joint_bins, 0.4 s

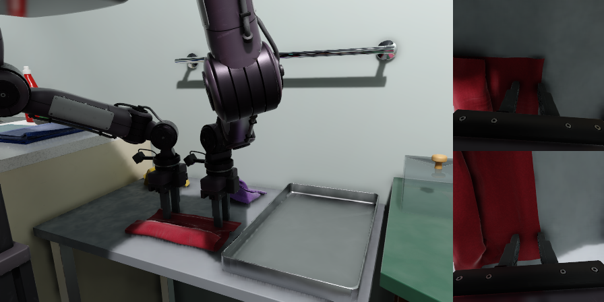R joints 13 7 -34 63 -34 -67 -26, 423 -65 734, 1 0 -100, 100 0 1, 29. L joints 10 7 -30 66 -31 -68 -32, 417 84 733, 0 0 -100, 100 -1 0, 29. Torso joints 870. Base. Camera -257 -432 1104, 86 44 -25, 44 -90 -4

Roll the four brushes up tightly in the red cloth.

129 128 128 126 128 129 128 55 128 128 127 128 129 129 128 57 128 128 128 128
